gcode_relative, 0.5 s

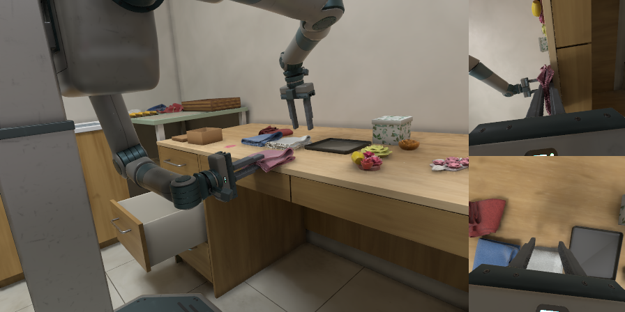R 763 0 796, 21 -1 -98, -4 -100 0, 60. L 418 -88 746, 100 -4 9, 9 0 -100, 14. Base. Camera -164 -670 962, 62 75 -23, 75 -65 -9

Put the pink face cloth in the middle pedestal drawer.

T2 G91 G1 X-12.4 Y2.0 Z7.1 A0.0 B3.9 C0.0 S9.9
